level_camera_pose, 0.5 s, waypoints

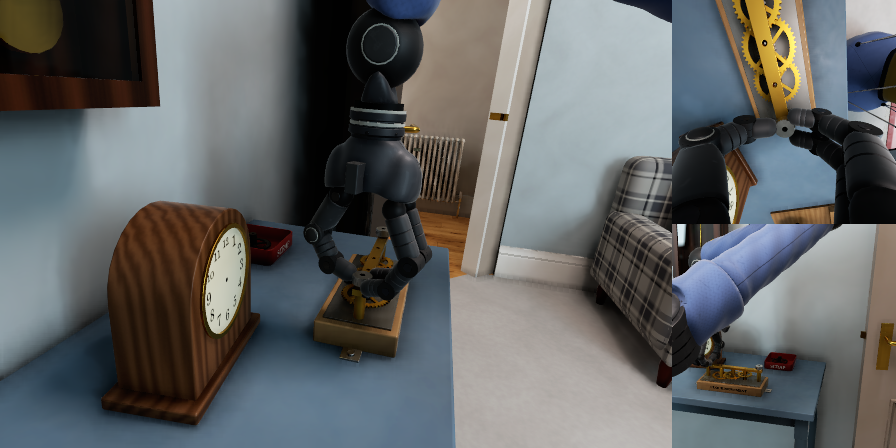R 45 220 436, 0 100 0, 86 0 -51, 12, tips 0 -19 158, 15 13 160, -15 18 162. Base. Camera 299, 2 32 95, 100 -7 0
R511555359500600500586500449012t500500500i500500500m500500500 B500500500

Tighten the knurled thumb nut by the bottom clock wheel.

R511555359500600501536501407000t500509495i500492497m500486493
